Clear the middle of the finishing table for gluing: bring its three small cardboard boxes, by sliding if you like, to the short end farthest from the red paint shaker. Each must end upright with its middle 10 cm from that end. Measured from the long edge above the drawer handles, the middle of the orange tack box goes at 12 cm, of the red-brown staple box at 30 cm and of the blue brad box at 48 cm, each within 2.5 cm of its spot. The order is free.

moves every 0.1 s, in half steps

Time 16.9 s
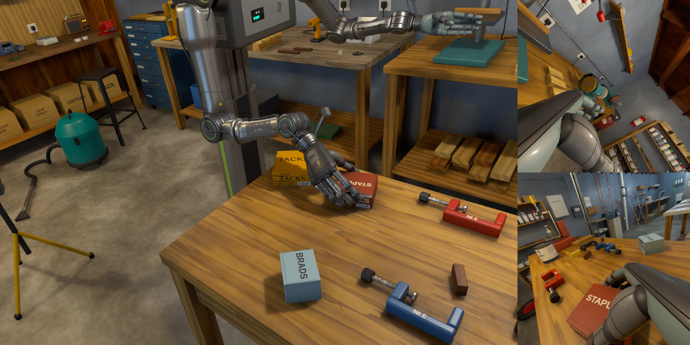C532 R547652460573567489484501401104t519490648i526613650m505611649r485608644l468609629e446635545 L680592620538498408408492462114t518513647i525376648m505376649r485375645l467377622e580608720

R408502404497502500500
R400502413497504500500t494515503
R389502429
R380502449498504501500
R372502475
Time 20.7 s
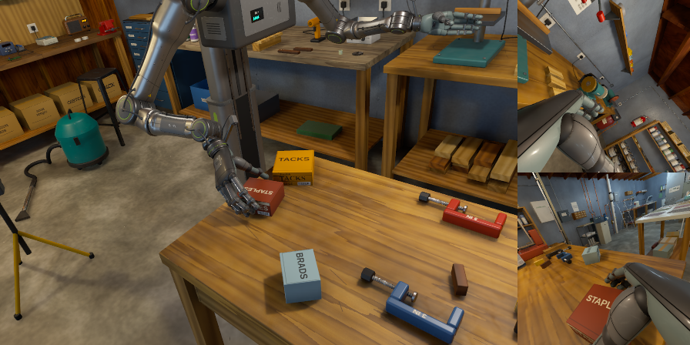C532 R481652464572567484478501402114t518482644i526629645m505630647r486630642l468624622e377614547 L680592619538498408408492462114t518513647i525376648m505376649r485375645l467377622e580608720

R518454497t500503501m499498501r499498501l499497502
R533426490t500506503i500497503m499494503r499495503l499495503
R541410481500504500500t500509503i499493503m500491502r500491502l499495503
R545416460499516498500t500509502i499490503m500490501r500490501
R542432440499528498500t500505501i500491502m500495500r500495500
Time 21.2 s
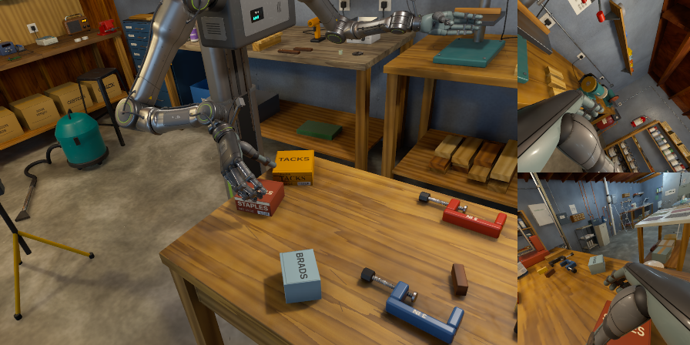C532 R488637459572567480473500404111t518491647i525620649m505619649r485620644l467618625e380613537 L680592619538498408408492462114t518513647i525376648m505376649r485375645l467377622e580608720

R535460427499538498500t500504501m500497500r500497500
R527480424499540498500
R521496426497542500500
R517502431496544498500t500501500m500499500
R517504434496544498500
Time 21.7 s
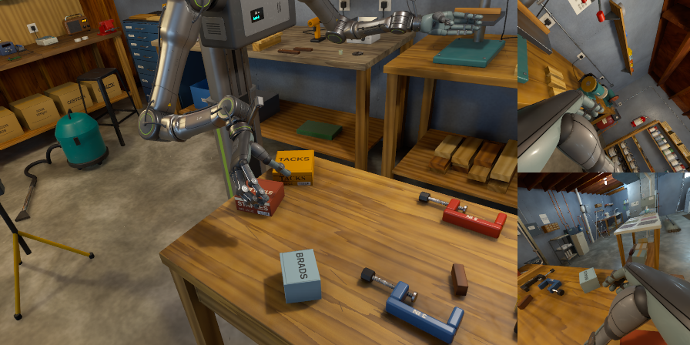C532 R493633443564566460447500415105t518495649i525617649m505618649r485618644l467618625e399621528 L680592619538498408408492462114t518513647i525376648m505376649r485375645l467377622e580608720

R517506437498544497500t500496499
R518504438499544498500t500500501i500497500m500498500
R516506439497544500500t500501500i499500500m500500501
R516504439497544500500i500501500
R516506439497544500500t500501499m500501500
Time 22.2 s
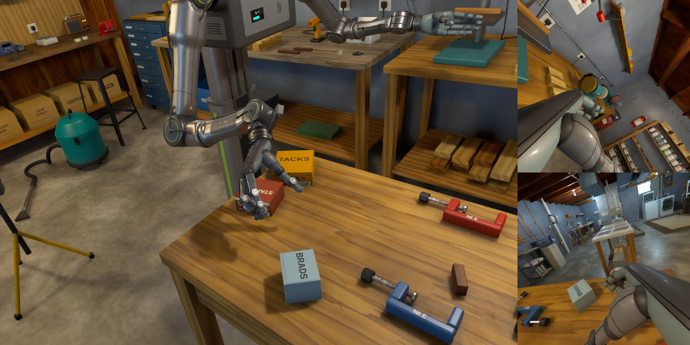C532 R496634428549564441423500436104t518495649i525617649m505617650r485618644l467618625e421626523 L680592619538498408408492462114t518513647i525376648m505376649r485375645l467377622e580608720

R516504439499544498500t500499499
R518504438499544498500t500499499
R518504435497544500500
R520504434497544500500
R520504431497544500500
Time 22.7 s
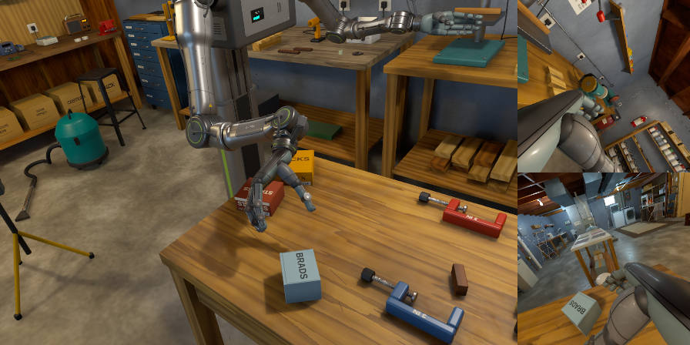C532 R500635414529563428407500463105t518494648i525617649m505617649r485618644l467618625e442624514 L680592619538498408408492462114t518513647i525376648m505376649r485375645l467377622e580608720

R519504427499544498500
R520504418499542498500
R521504413500540500500
R519502417500532500500
R515500428500522500500
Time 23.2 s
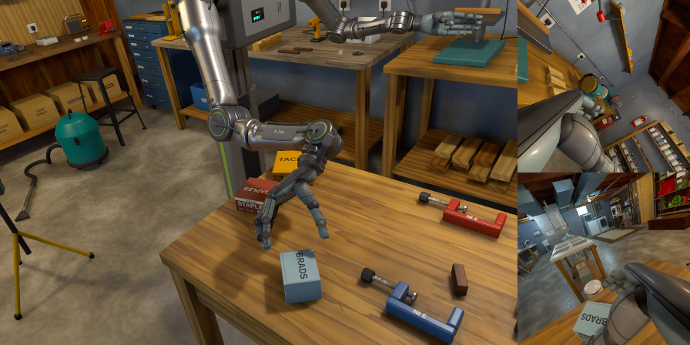C532 R503636396508562422400500490105t518494648i525617649m505617649r485618644l467618625e463613500 L680592619538498408408492462114t518513647i525376648m505376649r485375645l467377622e580608721

R509500453
R502500476
hold
hold
hold
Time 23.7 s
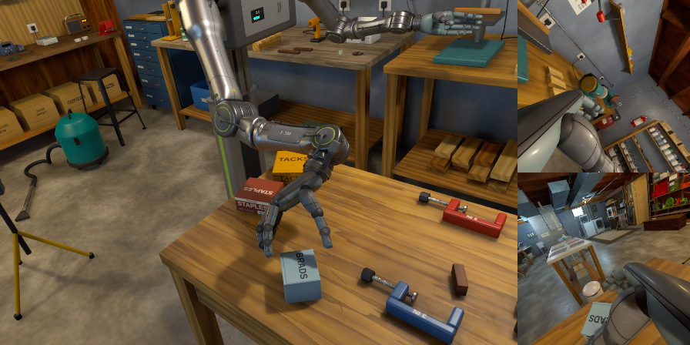C532 R504636392506562422400500493105t518494648i525617649m505617649r485618644l467618625e468608495 L680592620538498408408492462114t518513647i525376648m505376649r485375645l467377622e580607721

hold
R501516494
R500536487
R502556483
R502566483500502500500t500502500i500499500m500498500r500497500l500499501
R500562490t500506500i500495500m500495500r500494500l500496502
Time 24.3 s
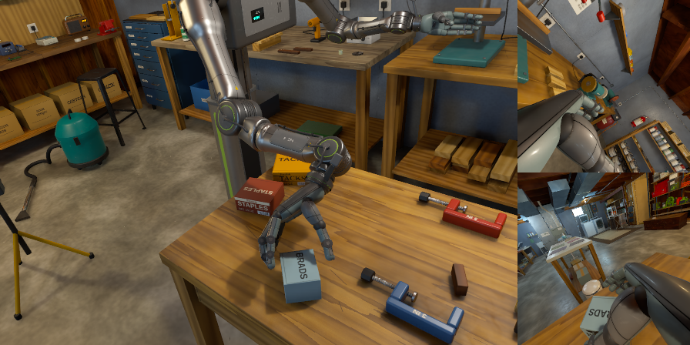C532 R504644389505562422400500493104t518495648i525617649m505617649r485618644l467617625e472607495 L680592619538498408408492462114t518513647i525376648m505376649r485375645l467377622e580607721

R499552496t500509500i500492500m500492500r500491500l500493503
R497530500500500500500t500510500i500490500m500490500r500490500l501492503
R497514502t500510500i500490500m500489500r500489500l501491503
Rt500511500i500489500m500489500r500489500l500491502
Rt500511500i500489500m500489500r500489500l500490501
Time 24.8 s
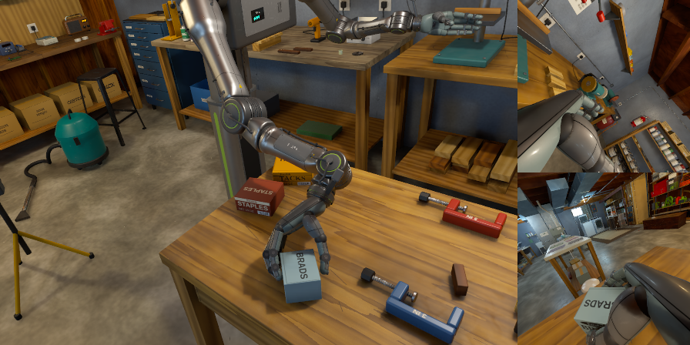C532 R504651388505562422400500494075t518510648i525603649m505603649r485602644l468605630e474606495 L680592619538498408408492462114t518513647i525376648m505376649r485375645l467377622e580607721

Rt500510500i500503500m500502500r500502500l500490500
Rt500503500i499500500m500501500r500500501l500498500
Rt500509500i500497500m500499500r500499500
Rt500514499i500491499m500495499r500498500l500499500
Rt500515499i500491500l500499500
Rt500516498i500491499m500494499r500498500l500499500
Ri500491500l500498500
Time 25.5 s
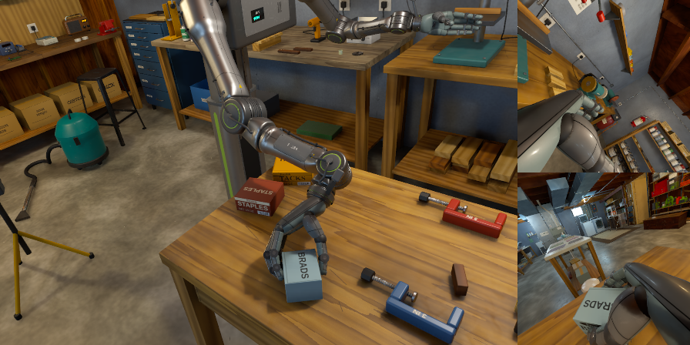C532 R505652388505562422400500494070t519513648i525601649m505601649r485601645l467599630e475606495 L680592619538498408408492462114t518513647i525376648m505376649r485375645l467377622e580607721

hold
Rt500516499
hold
hold
R497496502
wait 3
R483498511500494500500
R469498522500488500500
R449498535500480500500l500497501
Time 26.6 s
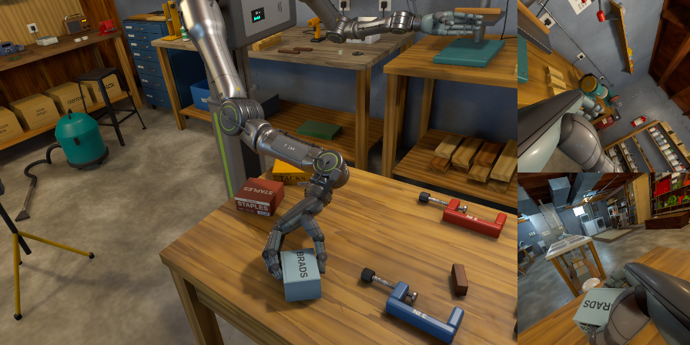C532 R503651389507562422400500491070t519512648i525600649m505600649r485600645l467599630e470609496 L680592619538498408408492462114t518513647i525376648m505376649r485375645l467377622e580607721

R436498542500474500500
R430498547500466500500
R428498548499460498500r500498500l501500500
R428498548499456498500
R430498547499454498500
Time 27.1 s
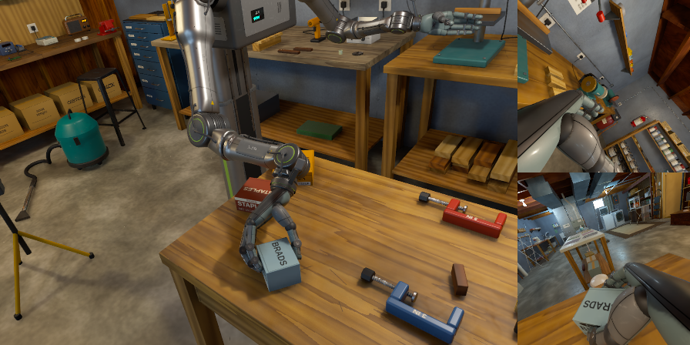C532 R491651399525562426405500468070t519512648i525600649m505600649r485600645l468599630e442620507 L680592619538498408408492462114t518513647i525376648m505376649r485375645l467377622e580607721

R433498544500454500500
R435498543500454500500
R436498542500454500500
R438498541499454498500m500496500l499500500
R438498541499454498500
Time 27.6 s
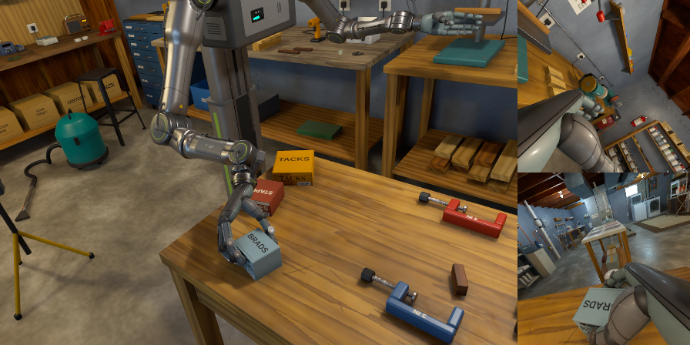C532 R479651408548562438421500439070t519512648i525600649m505600649r485600645l468599630e411619515 L680592619538498408408492462114t518513647i525376648m505376649r485375645l467377622e580608721

R438498541499454498500
R438498541500454500500
R438498541500454500500
R437498543500454500500
R434498546500454500500
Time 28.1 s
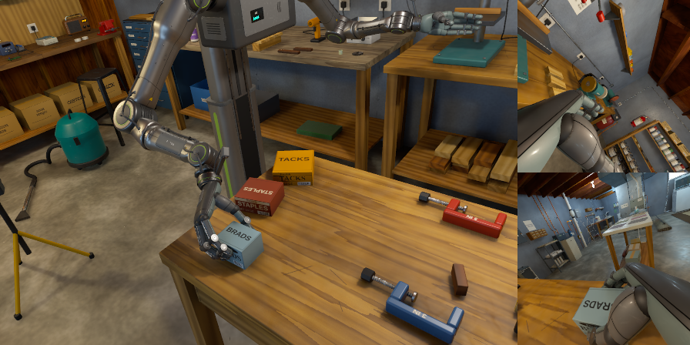C532 R468651417565562456445499417070t519512648i525600649m505600649r485600645l467599630e384608519 L680591619538498408408492462114t518513647i525376648m505376649r485375645l467377622e580608720

R428496548502454499500
R425496550502456499500
R428498548502462499500
R439498542500470500500
R458498530500482500500
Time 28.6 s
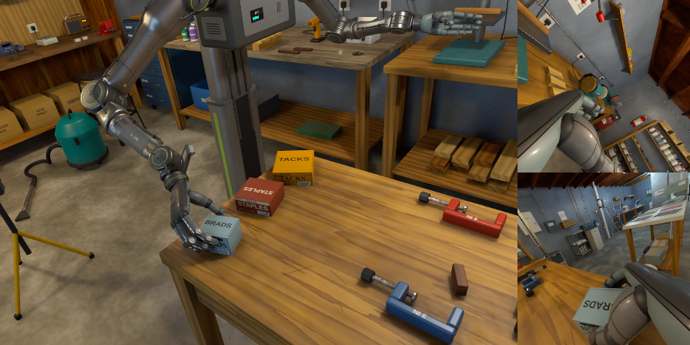C532 R454651427575562477471500404070t519512648i525600649m505600649r485600645l467599630e365591522 L680591619538498408408492462114t518513647i525376648m505376649r485375645l467377622e580608720

R476498518
hold
R495498504500498500500
hold
hold
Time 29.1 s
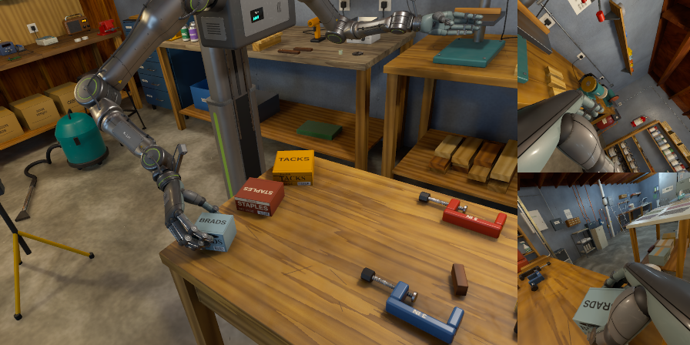C532 R452651429576562481475500403070t519512648i525600649m505600649r485600645l467599630e362588523 L680592619538498408408492462114t518513647i525376648m505376649r485375645l467377622e580608720

hold
R498494501t499512499i500494500m500497500r500499500
Rt500503500i500498500m500499500
R498492501t500499500i500501500m500501500r500501500l500501500
R500494503
Rt501500500i500501500m500501500r500502500l500502500
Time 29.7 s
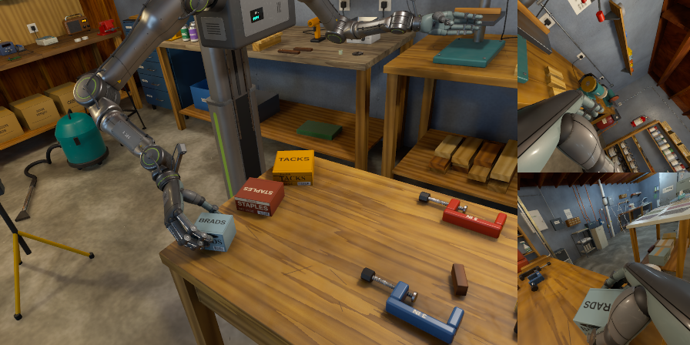C532 R451651429576562481476500403073t518510648i525601649m505601649r485601645l467600630e362587522 L680591619538498408408492462114t518513647i525376648m505376649r485375645l467377622e580608720

Rt501500500i500501500m500501500
Rt501497500i500504500m500504500r500504500l500502500
Rt500492500i500508500m500507500r500507500l500507499
Rt499490500i500510500m500509500r500509500l500510498
Rt499489500i500510500m500510500r500510500l500511497
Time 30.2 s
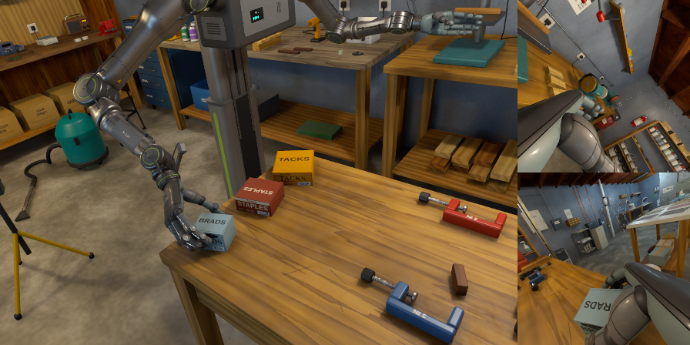C532 R451651430576562481476500403091t518502648i525611650m504610650r485610645l467610628e362587522 L680591619538498408408492462114t518513647i525376648m505376649r485375645l467377622e580608720

Rt499491500i500508500m500509500r500509500l500509496
R501498502i500504500
hold
hold
hold
R501476502
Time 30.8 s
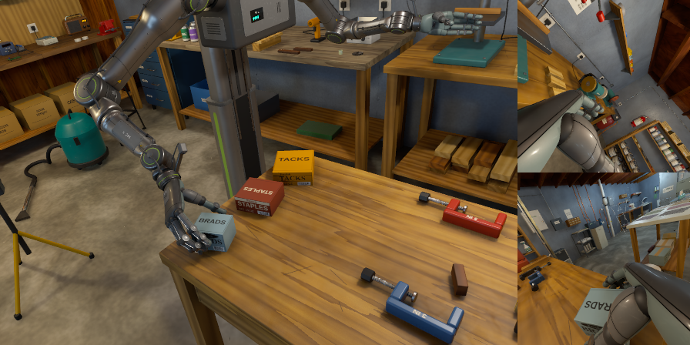C532 R452651429576562481475500403105t517494648i525617649m504617650r485617645l468613627e362588522 L680591619538498408408492462114t518513647i525376648m505376649r485375645l467377622e580608720

R506450501
R512422499
R516404498
R522392496
R525390496
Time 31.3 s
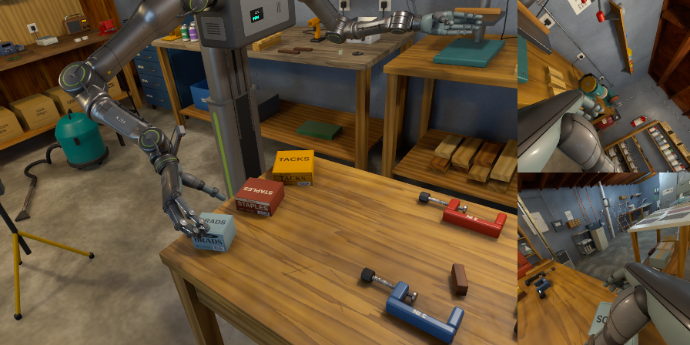C532 R454636429576562480475500403105t518494648i525617649m504617650r485617645l468613627e358574515 L680591619538498408408492462114t518513647i525376648m505376649r485375645l467377622e580608720

R529392495
R532396495
R530412497
R525430496
R514456499
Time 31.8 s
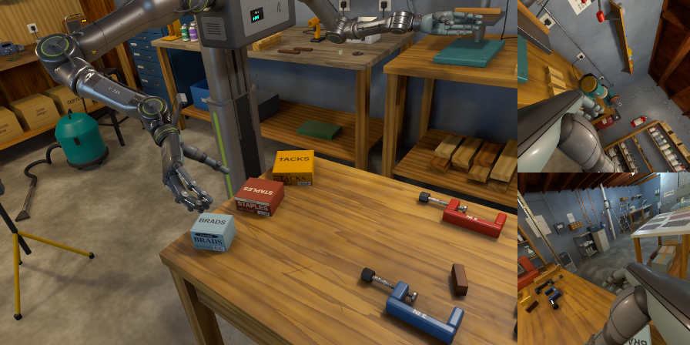C532 R460616427576562481475500403105t518494648i525617650m504617650r485617645l468613627e358552503 L680592619538498408408492462114t518513647i525376648m505376649r485375645l467377622e580608720

hold
hold
R500496503
hold
hold
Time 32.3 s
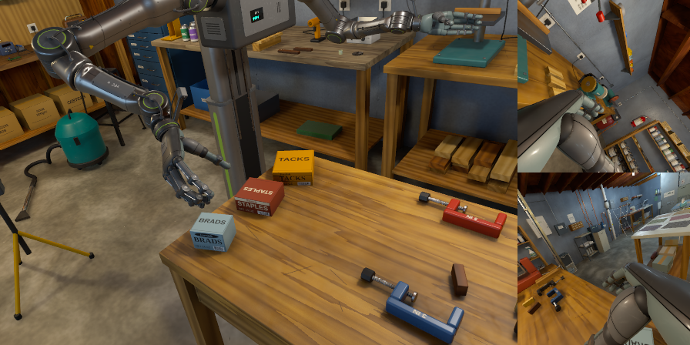C532 R461613427576562481475500403105t518494648i525617650m504617650r485617645l468613627e358549501 L680591619538498408408492462114t518513647i525376648m505376649r485375645l467377622e580608720

hold
hold
hold
hold
hold
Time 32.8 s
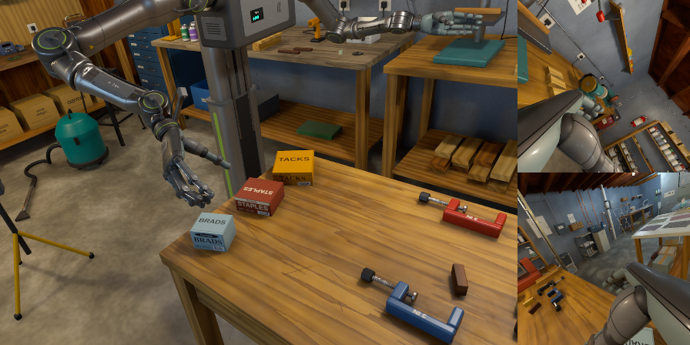C532 R461613427576562481476500403105t518494648i525617650m504617650r485617645l468613627e358549501 L680591619538498408408492462114t518513647i525376648m505376649r485375645l467377622e580608720

done
